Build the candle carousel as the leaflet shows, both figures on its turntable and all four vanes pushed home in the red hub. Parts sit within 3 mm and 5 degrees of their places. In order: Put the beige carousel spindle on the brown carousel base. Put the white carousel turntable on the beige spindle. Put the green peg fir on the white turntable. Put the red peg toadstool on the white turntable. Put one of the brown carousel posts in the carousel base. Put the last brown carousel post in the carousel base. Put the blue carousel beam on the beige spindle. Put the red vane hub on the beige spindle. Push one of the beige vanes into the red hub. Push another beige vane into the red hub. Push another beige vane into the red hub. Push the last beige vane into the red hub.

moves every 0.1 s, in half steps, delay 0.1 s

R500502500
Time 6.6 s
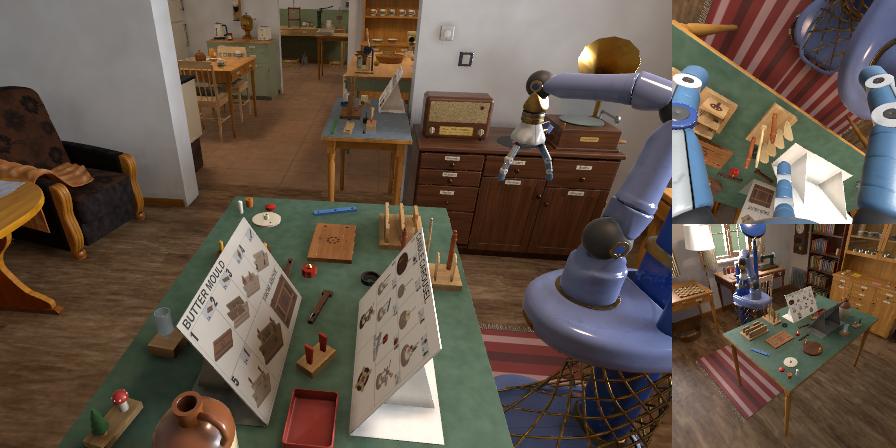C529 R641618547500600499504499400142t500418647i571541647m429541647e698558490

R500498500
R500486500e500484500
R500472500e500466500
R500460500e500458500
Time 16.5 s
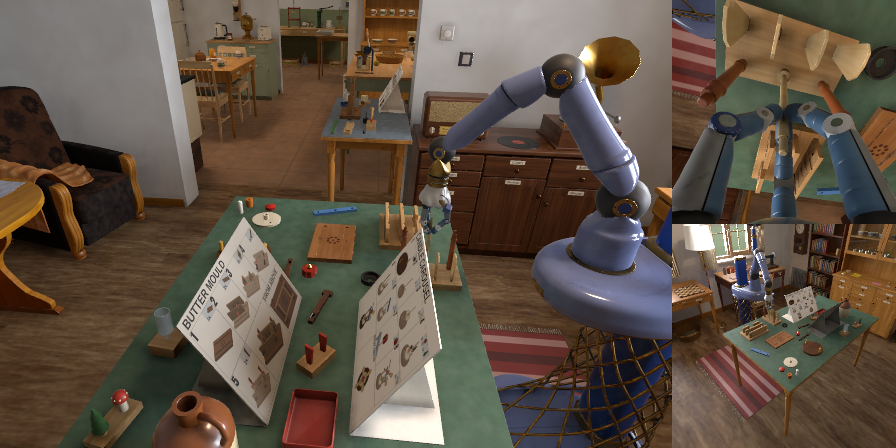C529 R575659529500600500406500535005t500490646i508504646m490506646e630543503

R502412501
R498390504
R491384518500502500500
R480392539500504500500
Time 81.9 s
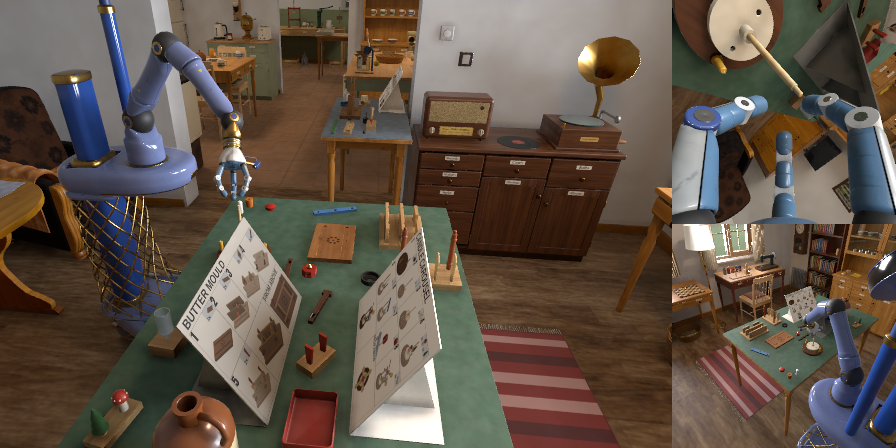C529 R417643553508576435520435427039t500473647i524514647m476514647e360544627

R431490387534470509500
R429494386533470506500
R430498389533472506500e417540382
R435500396533474506500e428556388
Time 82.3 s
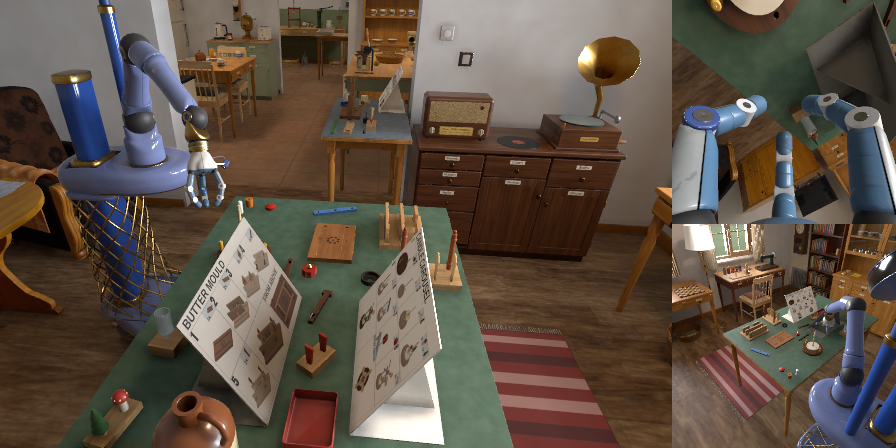C529 R404641533513588455538454420040t500472647i524514647m476514647e343544606

R448500419527478505500e451556416
R463500445517484502500e472544445
R481500472508492502500e488526471
R494502490
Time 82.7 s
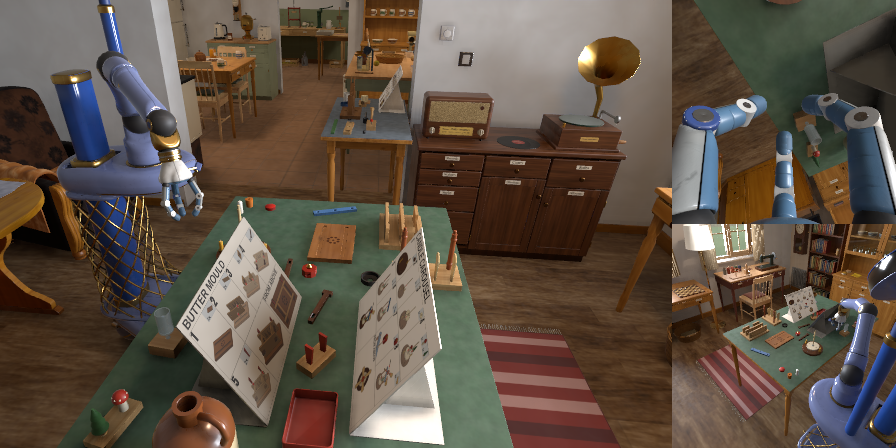C529 R393641515515596476553472420040t500472647i524514647m476514647e332555588

hold
hold
hold
B500497500
B500493500
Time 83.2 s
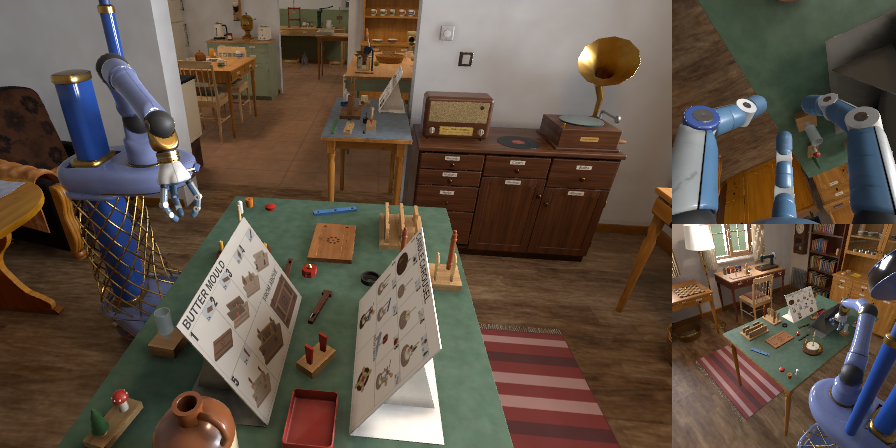C529 R392641514515596477554473420040t500472647i524514647m476514647e332556586

B501488500
B501483500
B501478500
R498500499 B501474499
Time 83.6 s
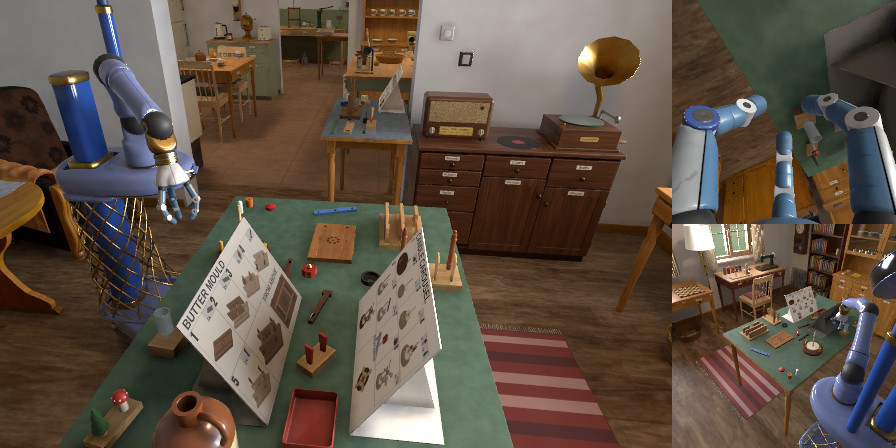C529 R392641509515596477554473420040t500472647i524514647m476514647e332556581

B501470499
B501465500
B502461500
B502458499
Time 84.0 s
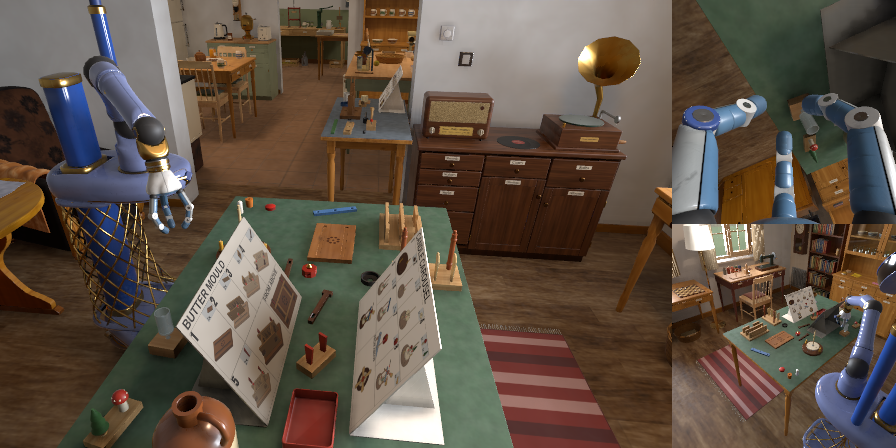C529 R391641496515596477553473420040t500472647i524514647m476514647e331556568

B502455499
B502453499
B502450499
B502448500
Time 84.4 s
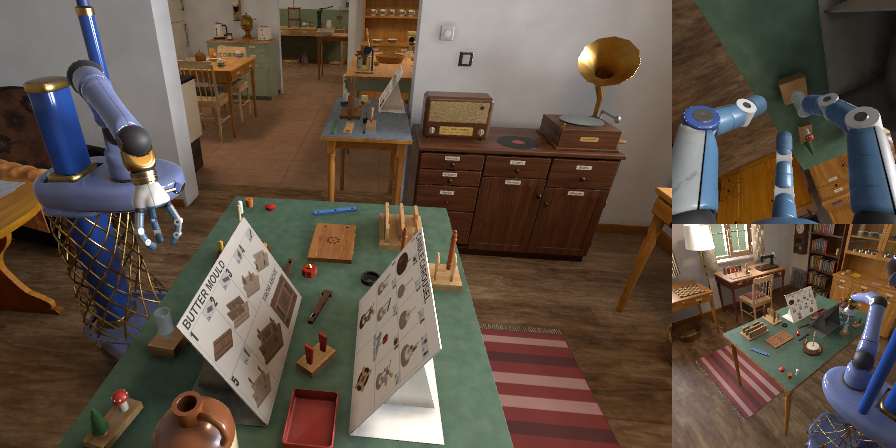C529 R390641476515596477553473420040t500472647i524514647m476514647e330556548

B502447500
B502447499
B502446499
B502446499
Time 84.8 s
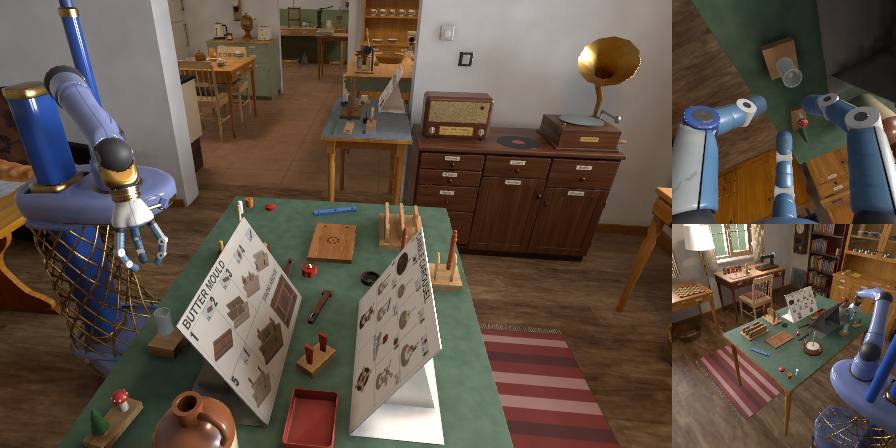C529 R389641452515596477553473420040t500472647i524514647m476514647e329556525

B502447499
B502448499
B502450499
B502451499
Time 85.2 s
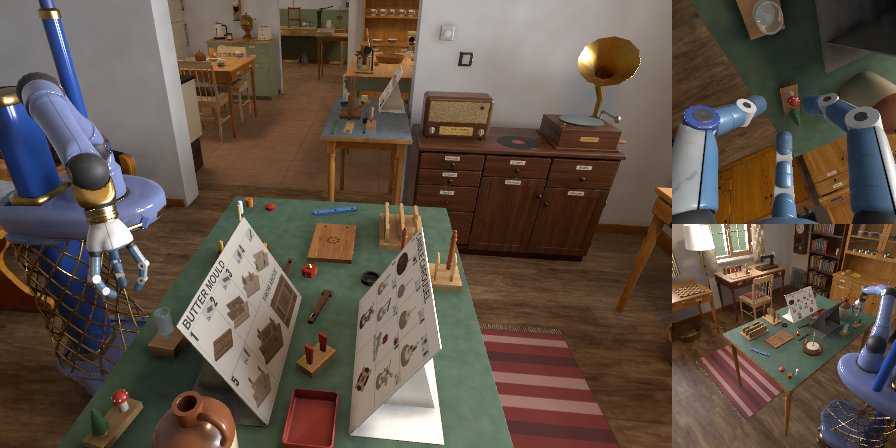C529 R387641429515596477553473420040t500472647i524514647m476514647e327556501

B502454500
B502457500
B502460499
B501464499
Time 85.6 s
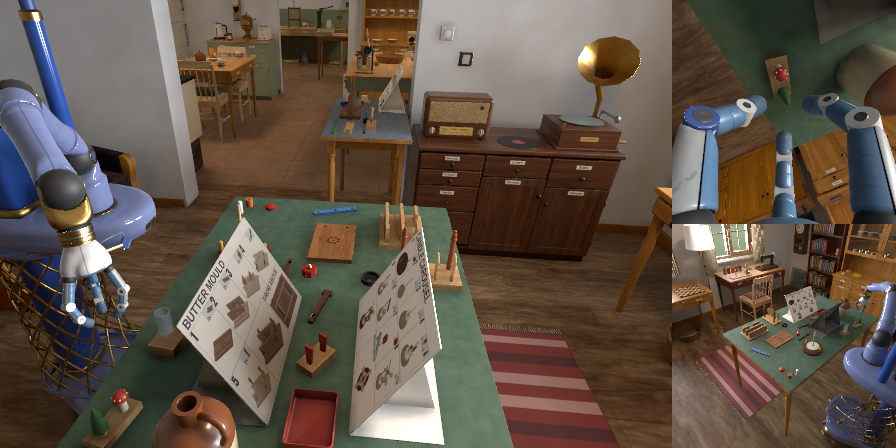C529 R386641408515596477553473420040t500472647i524514647m476514647e326556481

B501468500
B501472500
B501476499
B501481499
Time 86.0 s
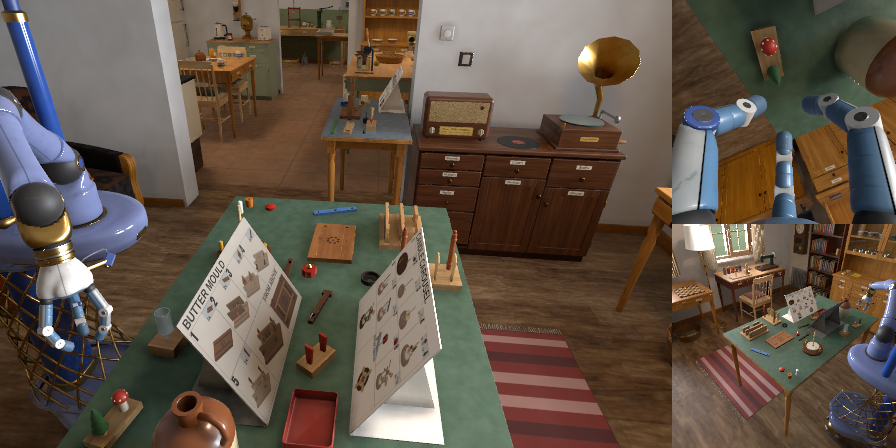C529 R385641393515596477553473419040t500472647i524514647m476514647e325556466

B501486500
B500491500
B500496500
hold
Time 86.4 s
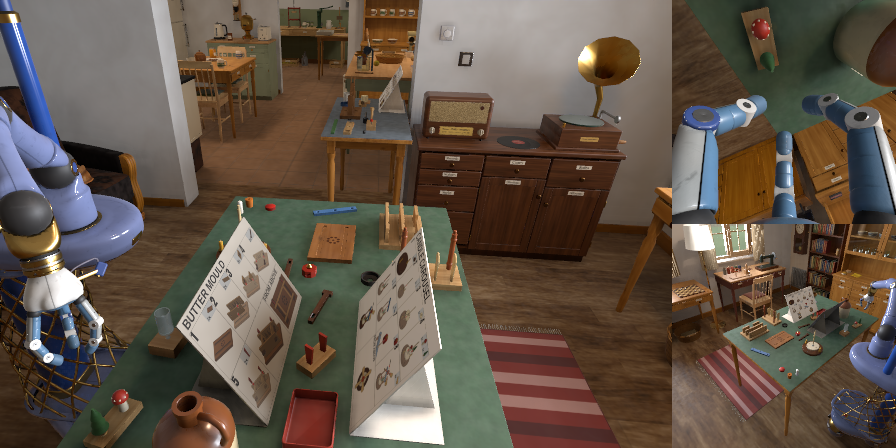C529 R385641386515596477552473419040t500472647i524514647m476514647e325556460

hold
hold
hold
hold
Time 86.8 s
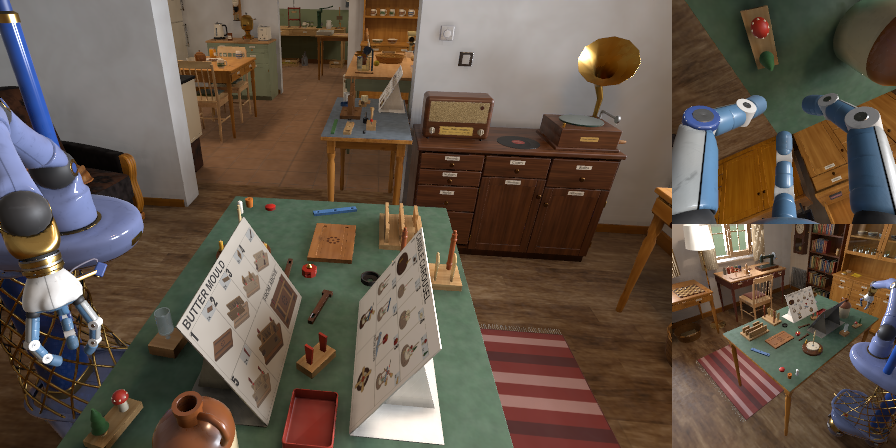C529 R384641386515596477552473419040t500472647i524514647m476514647e325556459

R501526498
R500556496
R500584491
R500598491
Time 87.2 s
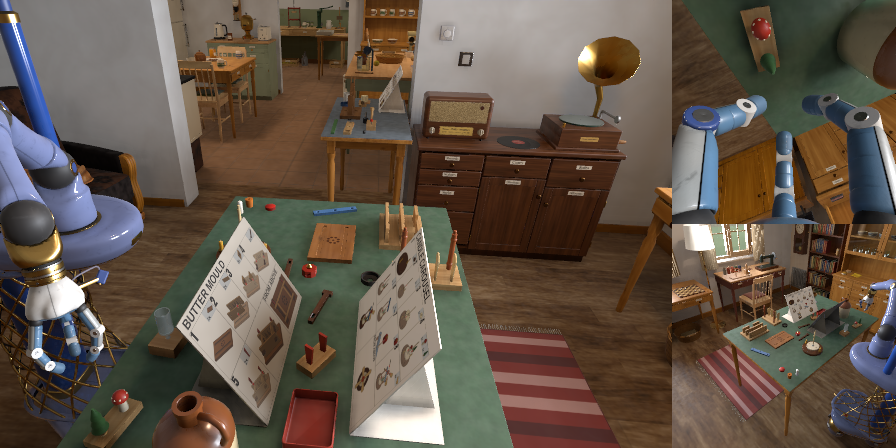C529 R385647386515596477552473419040t500472647i524514647m476514647e326558458

R502584492
R500558496
R498530499
hold
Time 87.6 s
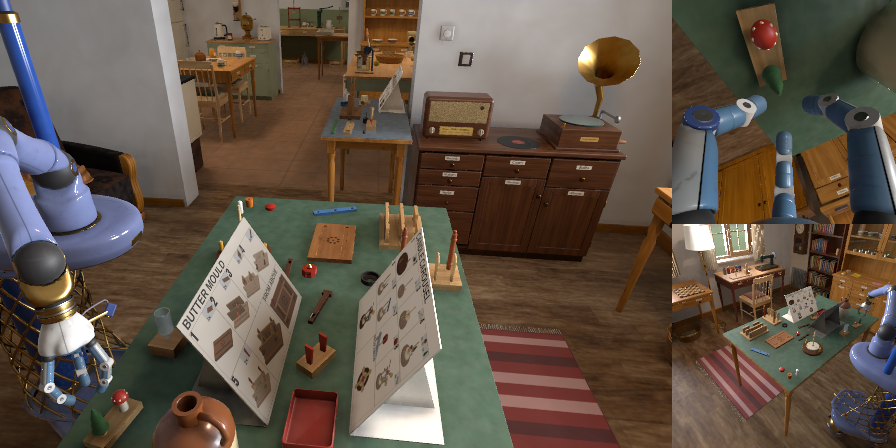C529 R385665384515596477553473419040t500472647i524514647m476514647e329566453

R500500500
hold
R501504498
R502524496
R503544495
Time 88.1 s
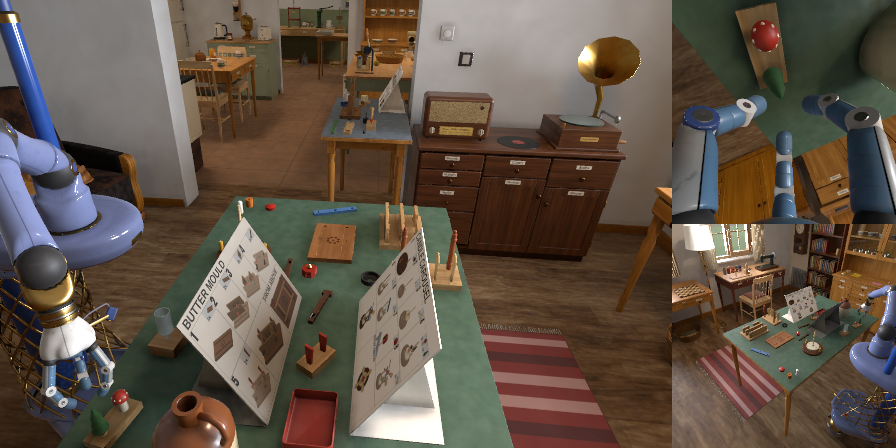C529 R385666384515596477553473419040t500472647i524514647m476514647e329567452

R503550495
R502548496
R501542498
R504536497e501524489
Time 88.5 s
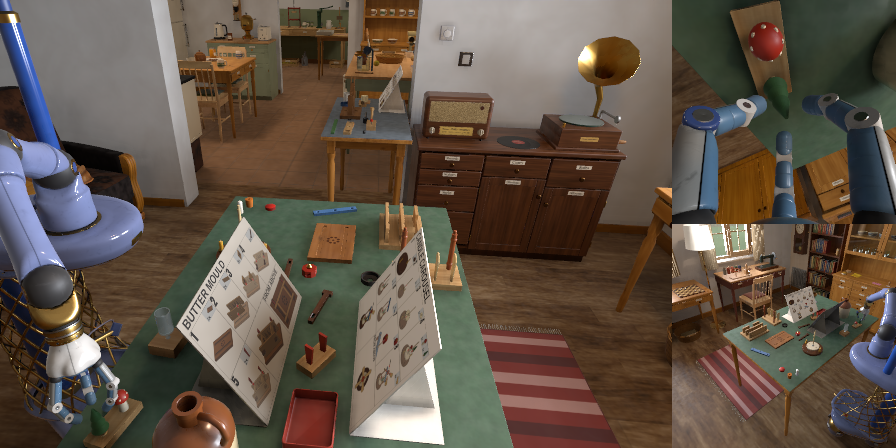C529 R385677383515596477553473419040t500472647i524514647m476514647e331573450

R503522499
hold
hold
hold
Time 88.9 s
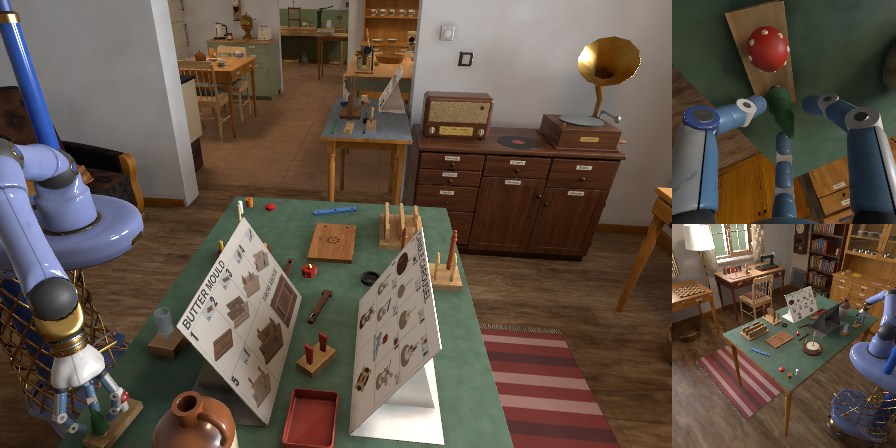C529 R386682382515596477553473419040t500472647i524514647m476514647e332577448

Rt500503500i497498500m503498500
Rt500505500i495497500m505497500
Rt500505500i495497500
Rt500505500i495497500m505497500
Rt500505500i495497500m505497500
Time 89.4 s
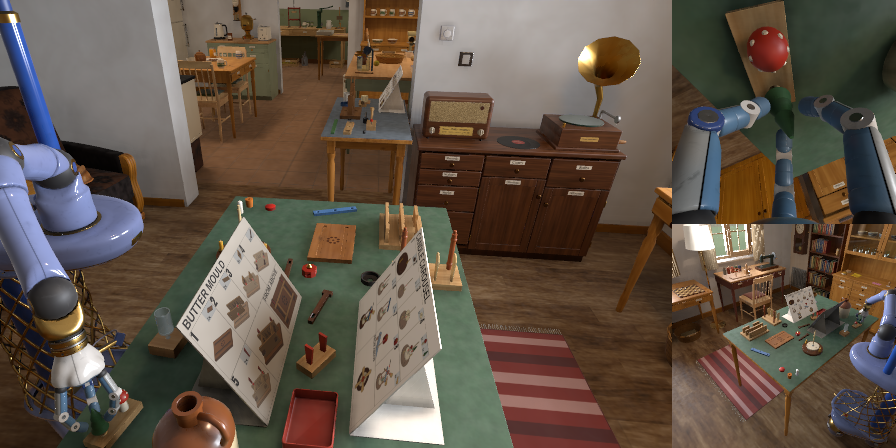C529 R386682382515596477553473419031t500477647i520512647m480512647e332577448

Rt500505500i495497500m505497500
Rt500505500i495497500m505497500
Rt500505500i495496500m505497500
Rt500503500i497498499m503498499
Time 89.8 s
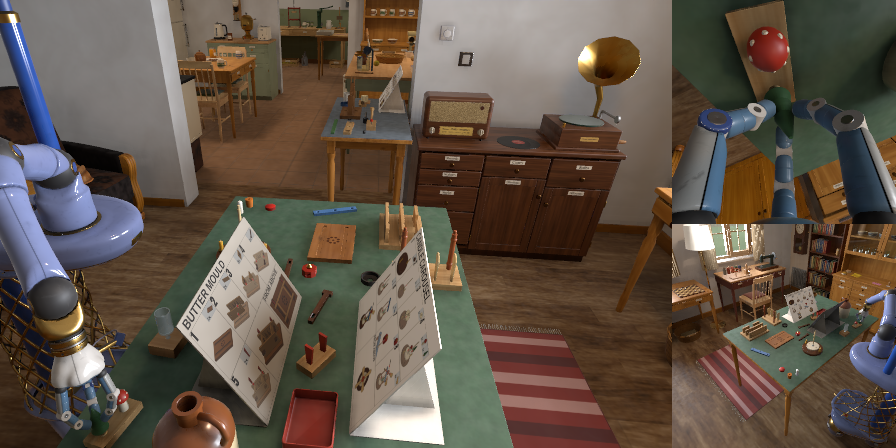C529 R386682382515596477553473419019t500483647i515509647m485509647e332577448

Rt500504498i493496496m506496497
Rt500508496i488493493m511494494
Rt500511494i485491491m515492491
Ri486492492
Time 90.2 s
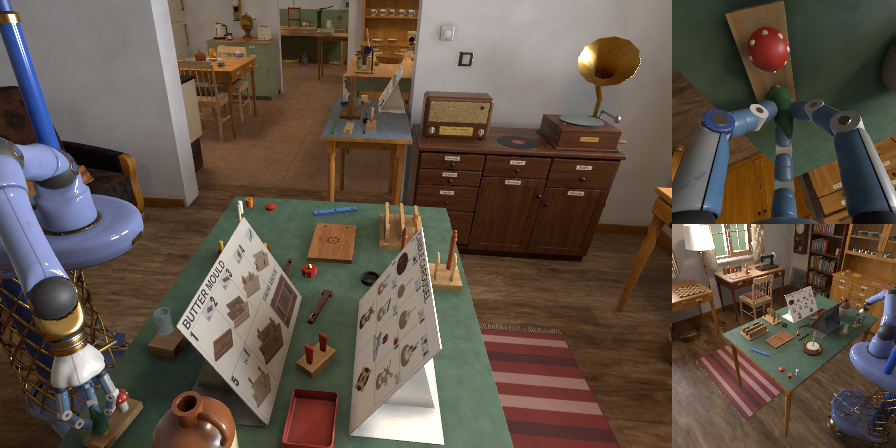C529 R386682383515596477553473419015t500484647i513508647m486508647e332577448

Rm513493492
hold
hold
R500472500
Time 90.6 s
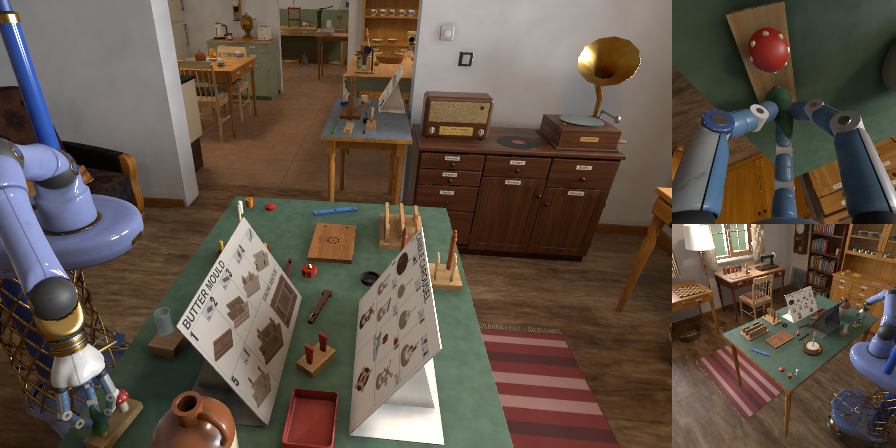C529 R386682383515596477553473419014t500485646i513508647m487507646e332577448

R500442500
R499414502
R499394502
R500380504
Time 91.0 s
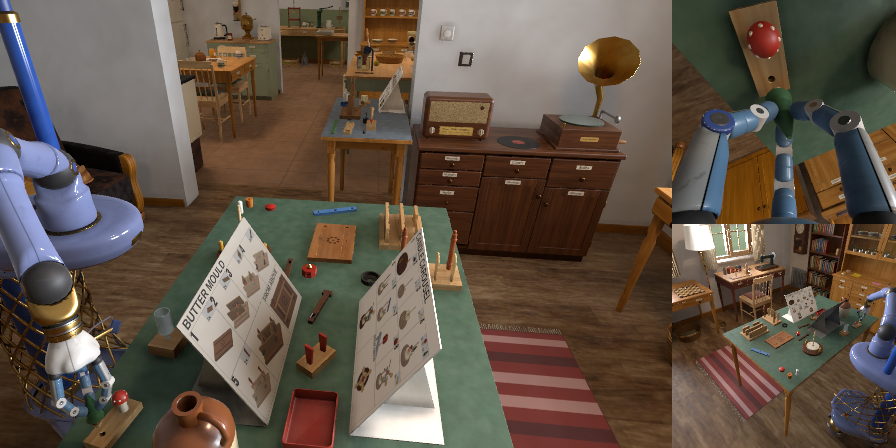C529 R386670383515596477552472419014t500485646i513508647m487507646e330570451

R502378513500498500500
R507390538500494500500
R512406567502492501500e479438548
R519434593502488501500
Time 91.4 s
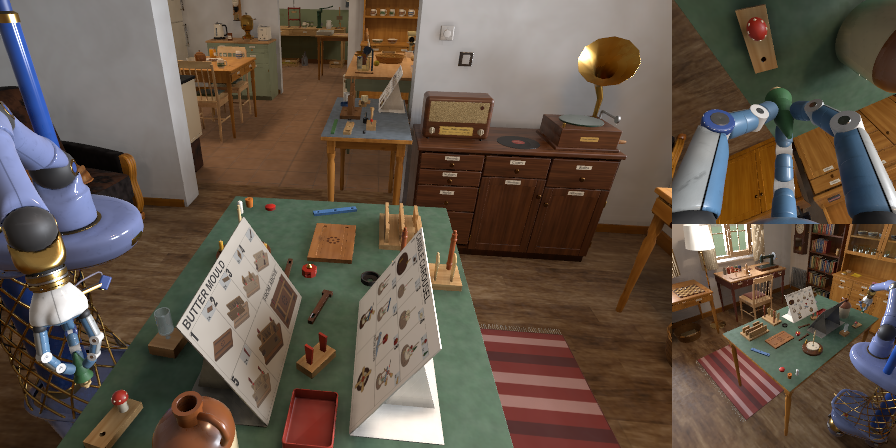C529 R386645387516596476554472421014t500485646i513508647m487507646e326557459

R521464610502486501500
R523486620502484501500
R523496625503484499500
R523500625503484499500
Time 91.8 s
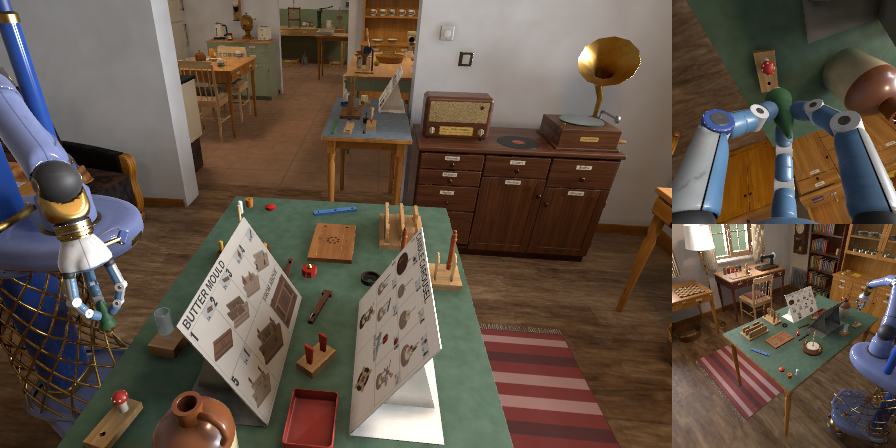C529 R391635409518596478562472427014t500485646i513508647m487507646e323544473

R522500622502484501500
R523500625502484501500e495472552
R523500625502484501500
R522500622502482501500
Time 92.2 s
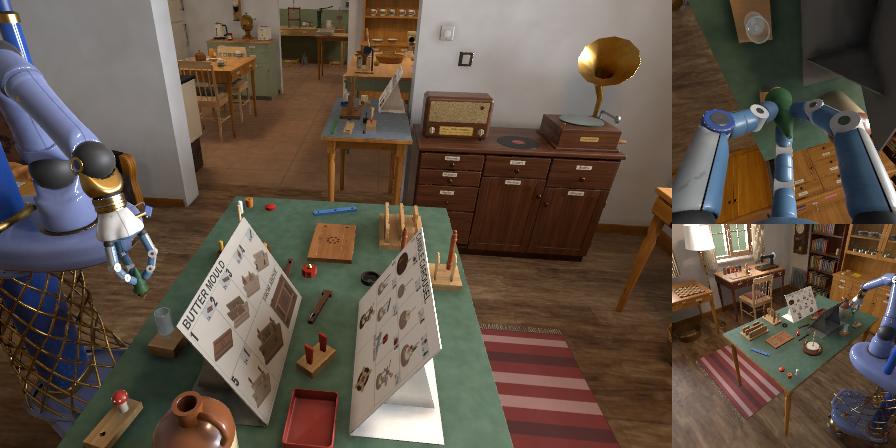C529 R396635437520596480570471434014t500485646i513508647m487507646e322536486

R524502623504482502500
R523502625504484500500
R523500625503484499500
R522500622502484501500
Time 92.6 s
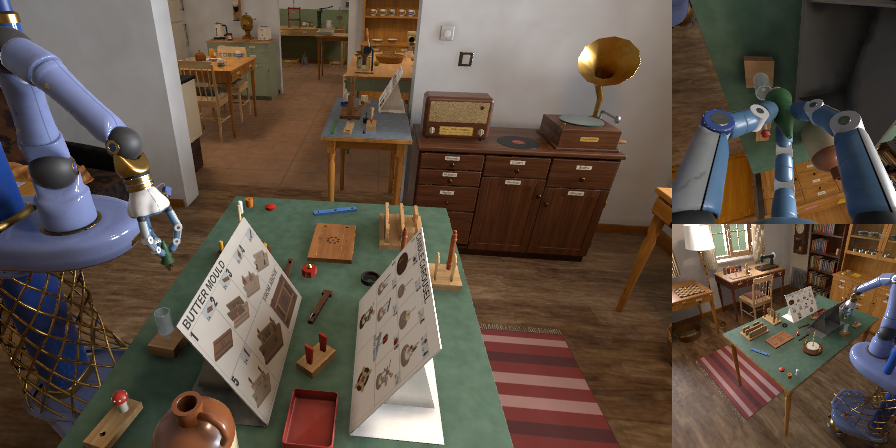C529 R400636460522596483577472442014t500485646i513508647m487507646e323531498

R524500623502484501500
R524500623503484499500
R522500622503484499500
R522500622502484501500e515502510
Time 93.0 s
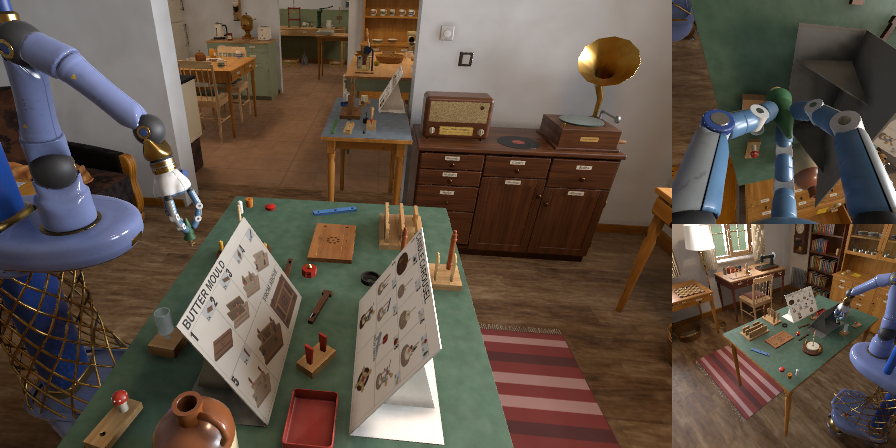C529 R405635487524596486583472452014t500485646i513508647m487507646e324529508

R522502622502484501500
R522500622503484499500m512494494
R524502623503484499500
R523512620502484501500
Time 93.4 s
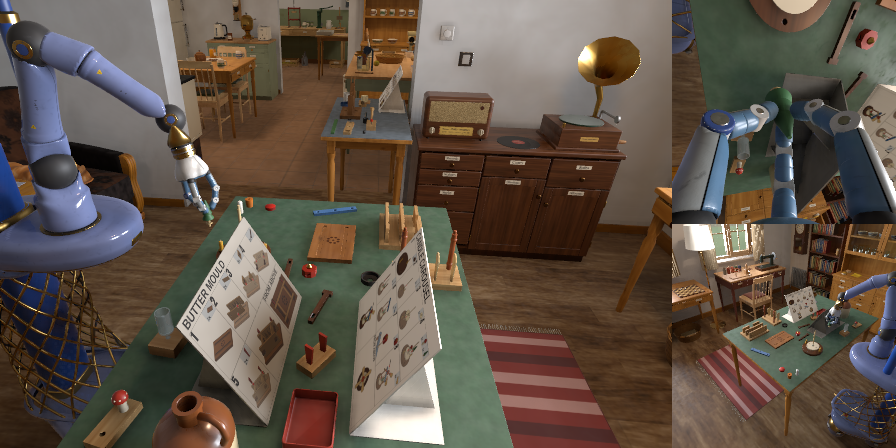C529 R410635518526596489589472463014t500485646i513508647m487507646e328530510

R520530612502484501500
R515564584503488499500e575530503
R510596555501492498500e583538505
R505612525e579542512
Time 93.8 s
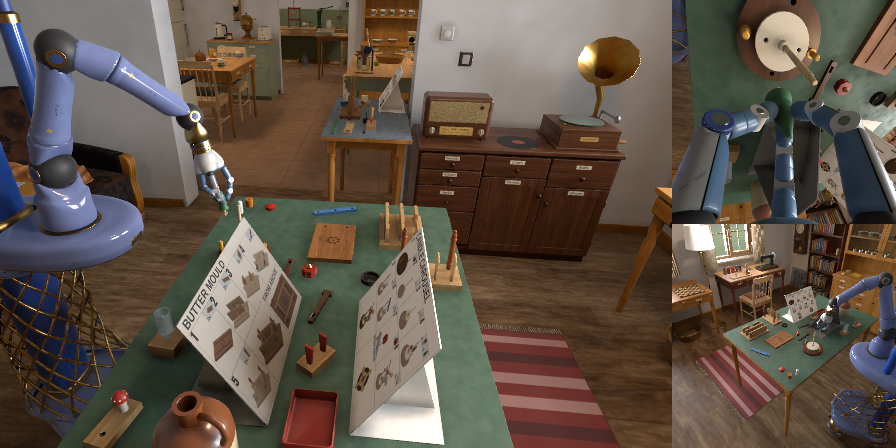C529 R415643541526596492592473473014t500485646i513508647m487508646e343535512

R501608507e568540517
R498586499
R497560496
R497530496
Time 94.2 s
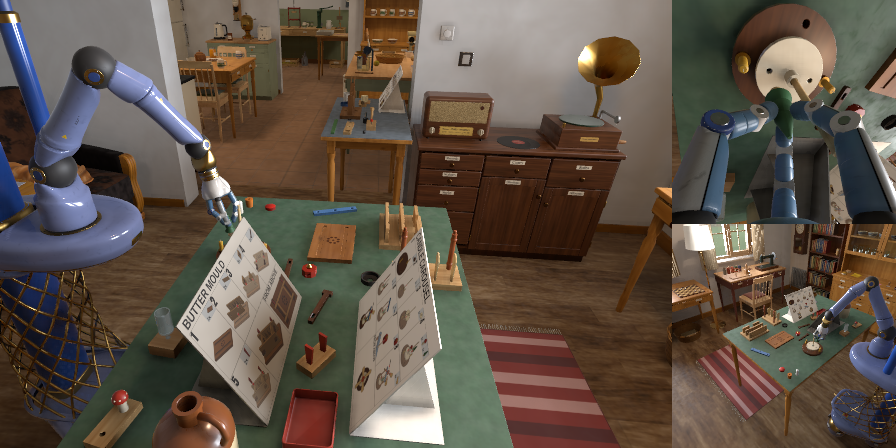C529 R416666545526596492593473474014t500485646i513508647m487508646e358544516

hold
R499500497
hold
R500502500502500501500
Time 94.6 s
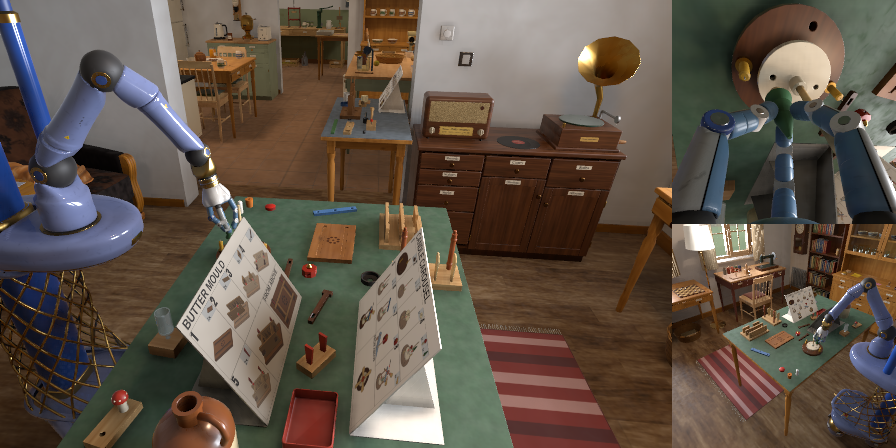C529 R415669544527596493593472474014t500485646i513508647m487508646e360545517

R502508505503500506500
R506512510505500512500
R504514509
R501514503
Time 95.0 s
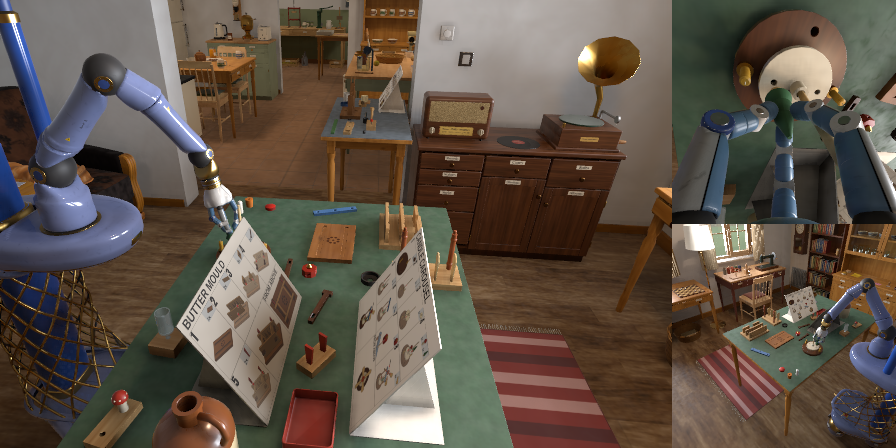C529 R416671546522597495594477474014t500485646i513508647m487508646e363548515

R497512501
R500512500
R501514498
R500512500
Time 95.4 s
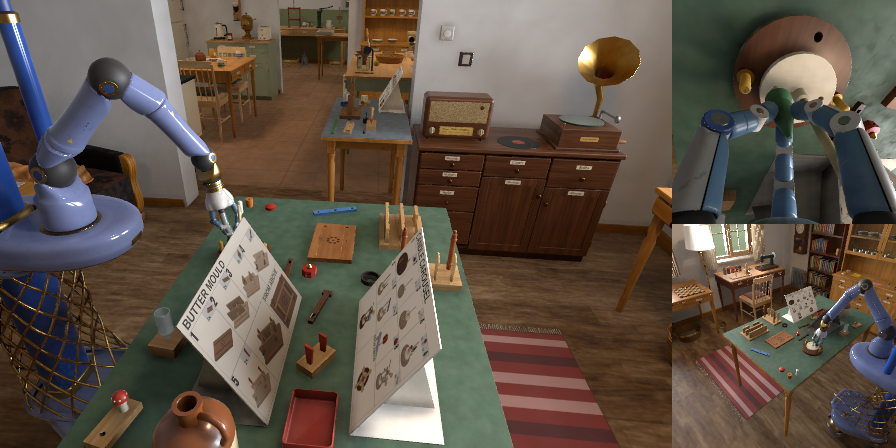C529 R416674546521598495594478474014t500485646i513508647m487508646e365549515

hold
R498502499
hold
R500500500
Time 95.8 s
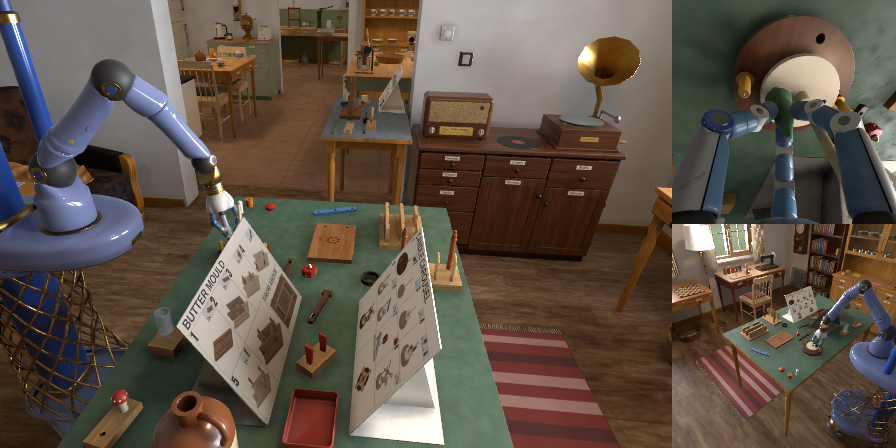C529 R416676546521598495594478474014t500485646i513508647m487508646e366550516

Rt500508496i489493494m509495496
Rt500503499i496498498m503498499
Rt500499500i501500500m499500500
Rt500499500i501501500m499501500
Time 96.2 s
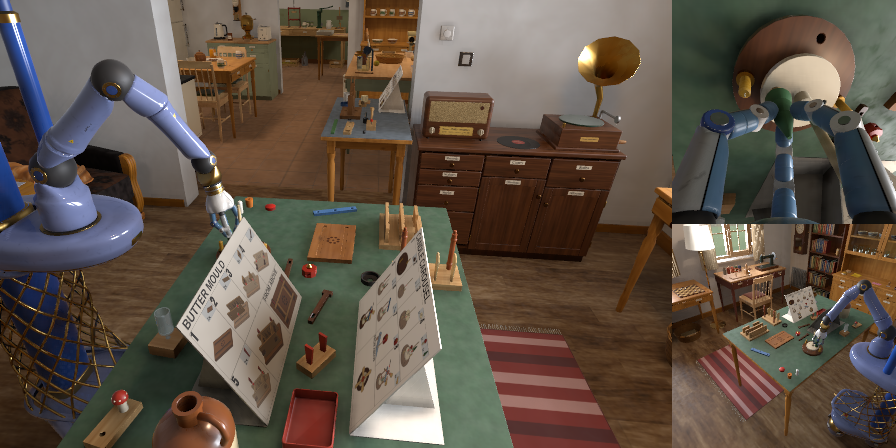C529 R416676546521598495594478474015t500484646i513508647m486508647e366550516

Rt500498500i501501500m499501500
Rt500498500i502501500m498501500
Rt500494500i505503500m495503500
Rt500492500i507504500m493504500
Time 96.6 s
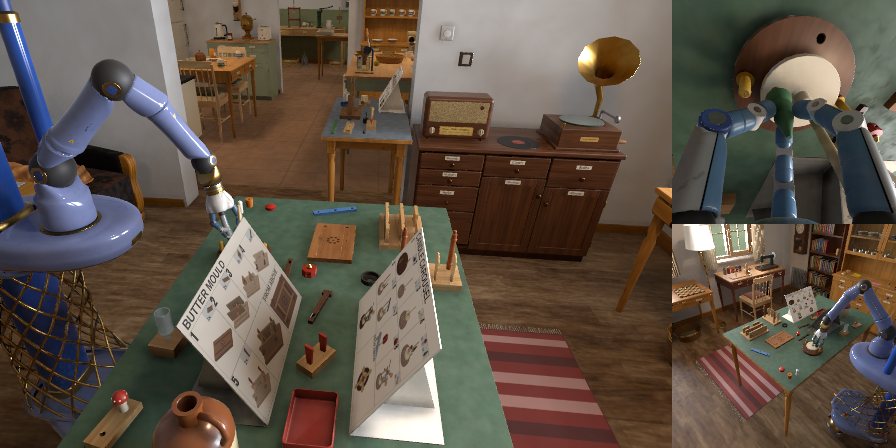C529 R416676546521598495594478474020t500482647i515509647m485509647e366550516

hold
hold
hold
hold
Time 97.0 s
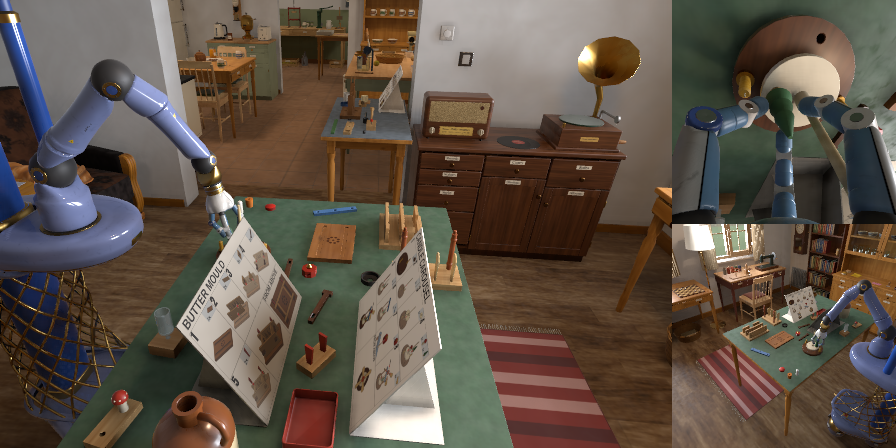C529 R416676546521598495594478474035t500474647i522513647m478513647e366550516

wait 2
R497474501t500495500i505502500m495503500
R496444500t500492500i507504500m493504500
R493422501
R494408499e445460476
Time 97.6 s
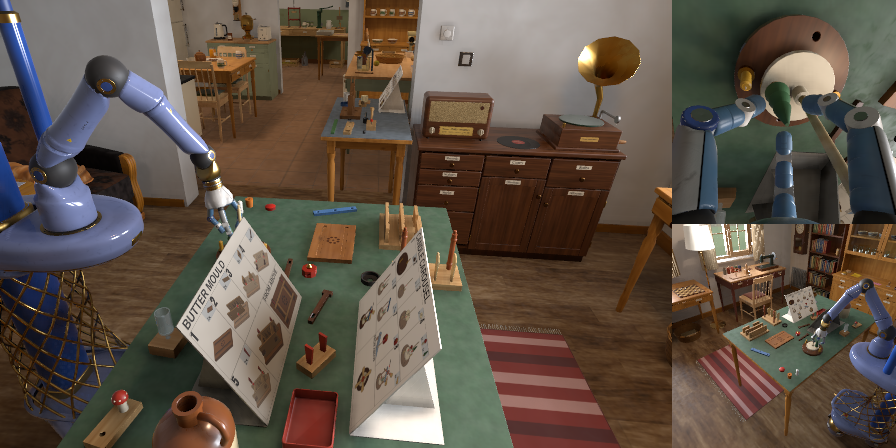C529 R415670546522598495594478474044t500470647i526515647m474515647e362547514

R495396488e436460471
R495396470500500504500
R491432432498500508500
R487472396497502510500
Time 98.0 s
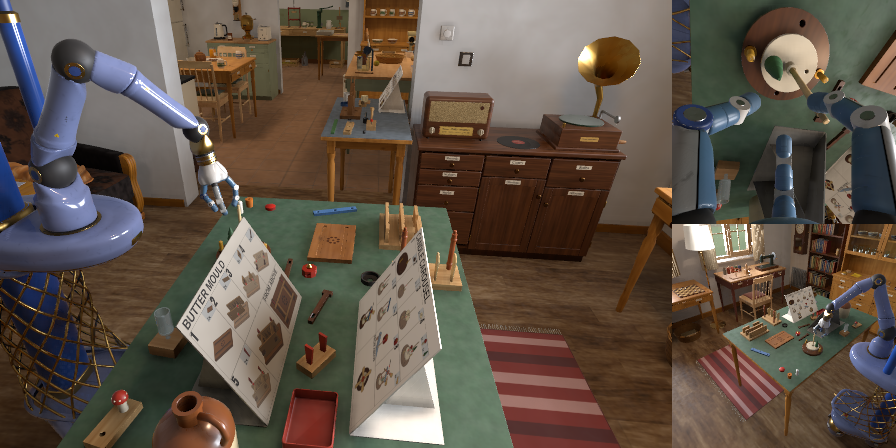C529 R414648543521598495594479474051t500466647i529517647m471517647e348538509

R486492380497502510500
R484498379494502511500
R483500378494502511500e478502457
R483500376496502512500
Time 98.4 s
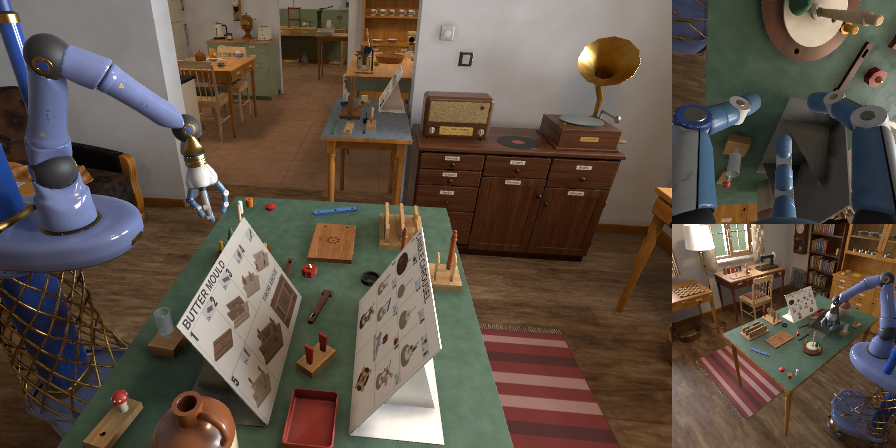C529 R410645519514599493595485473051t500466647i529517647m471517647e339535501

R483500376497502510500
R483500381495500509500
R483500381494500511500
R483500378494502511500e494518456
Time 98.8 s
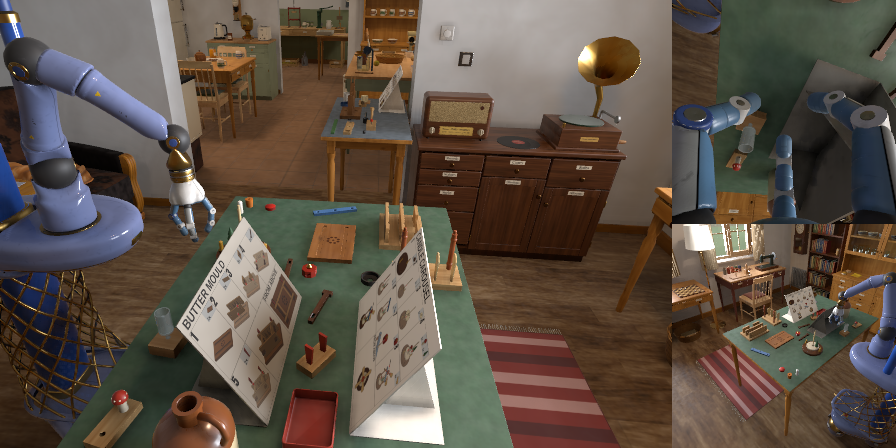C529 R406645492507599491596491473051t500466647i529517647m471517647e335537492

R483500378494502511500e495520454
R483500378493502510500e498522456
R484502379493502510500
R484502379495502509500
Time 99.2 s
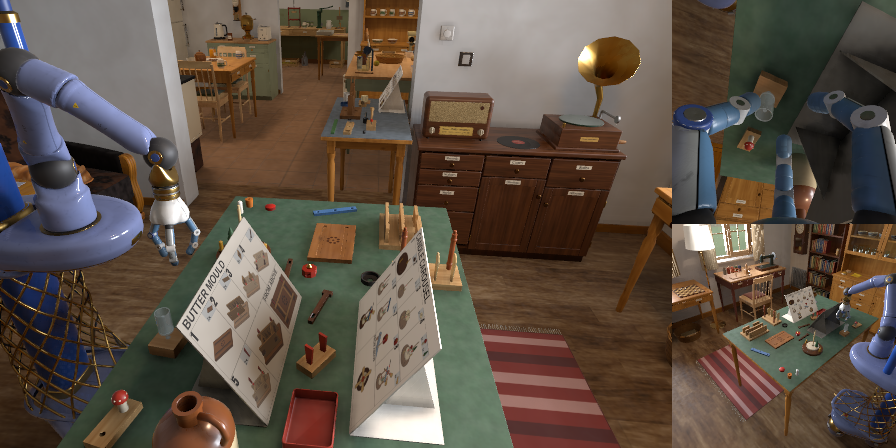C529 R402645465499599488596498472051t500466647i529517647m471517647e334541482

R483500378495502509500
R483500378494502511500
R483500381494500511500e509542453
R483502381493500510500e509546453
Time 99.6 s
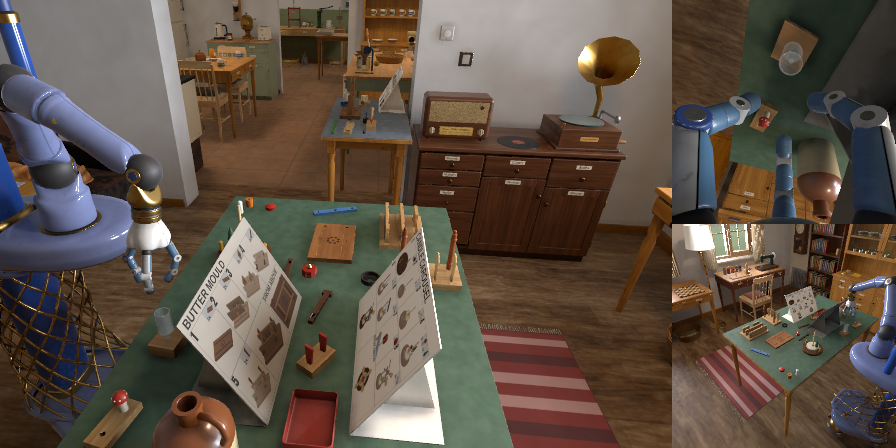C529 R398645438491599486596505471051t500466647i529517647m471517647e335548472

R484502379494502508500
R485504382495502509500
R487528392494502508500
R488556406494500508500
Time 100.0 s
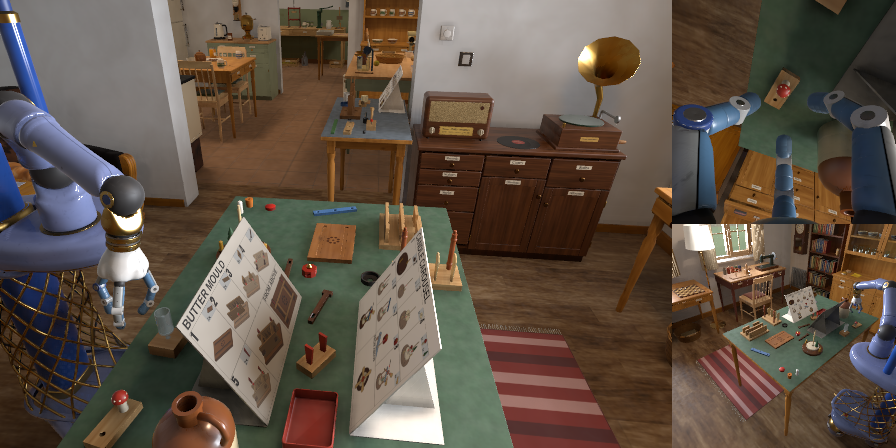C529 R394645412484597484595511470051t500466647i529517647m471517647e338560461

R494582443
R500598478e516554474
R504584497496500500500e509540482
R504560502
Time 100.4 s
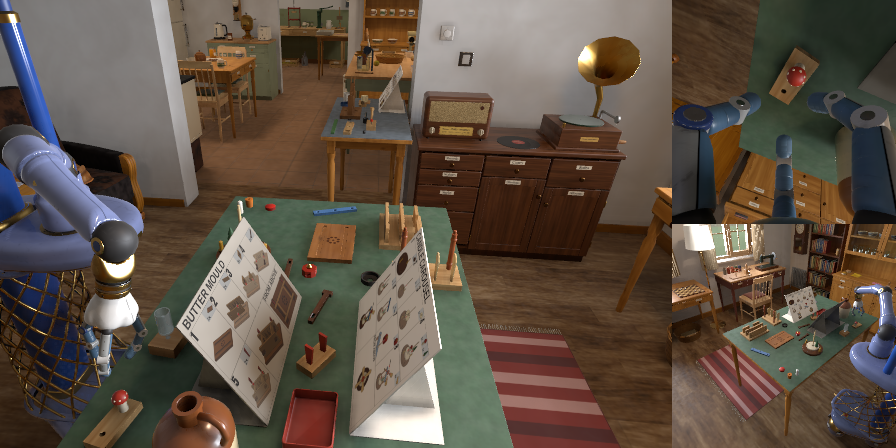C529 R391659398480596483594514470051t500466647i529517647m471517647e343574454

R503532504
hold
hold
hold
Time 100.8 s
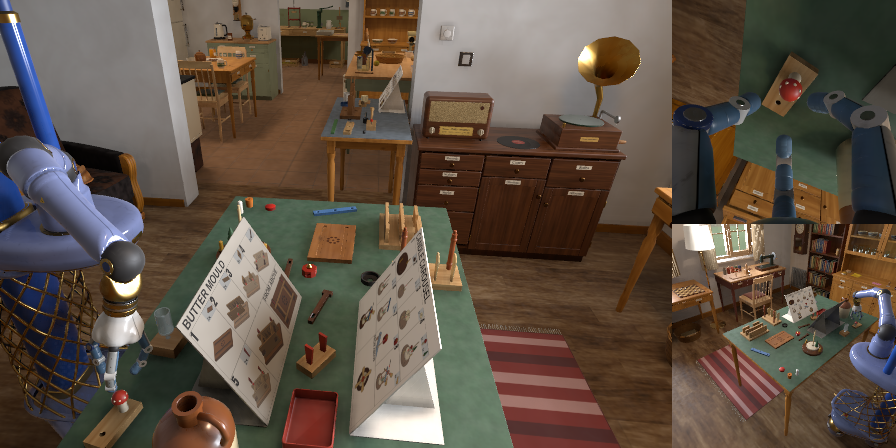C529 R392670398480596481594514470051t500466647i529517647m471517647e344578453

R501520498
R499540497
R497548496500498500500
R497546496
